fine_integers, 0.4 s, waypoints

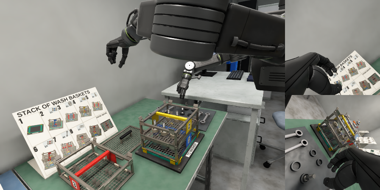R 508 -233 136, 20 4 -98, -18 98 1, 21, tips 13 22 105, 20 56 105, 5 56 106, -8 34 55, -18 33 50. L 560 278 432, 37 0 -93, -93 0 -37, 26, tips 12 -20 105, 20 -59 105, 5 -58 105, -9 -34 56, -18 -33 50. Base. Camera 97 729 502, 58 -75 -31, -80 -59 -8
50783,-23282,13639,-2594,29242,396,2096,1276,2240,10455,2038,5599,10529,528,5593,10550,-825,3370,5547,-1776,3275,5026,55979,27841,43182,-20078,20159,-3848,2590,1237,-2011,10453,1993,-5898,10531,539,-5824,10521,-856,-3397,5616,-1772,-3261,5011,0,0,0

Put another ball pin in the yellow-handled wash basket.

50920,-23022,5694,-2487,29210,314,2118,1287,2219,10458,2036,5605,10528,526,5649,10549,-827,3379,5510,-1801,3318,4978,55997,27880,43155,-20080,20161,-3846,2586,1260,-2027,10493,2015,-5961,10540,541,-5836,10524,-859,-3402,5588,-1746,-3259,5019,5,-7,-4
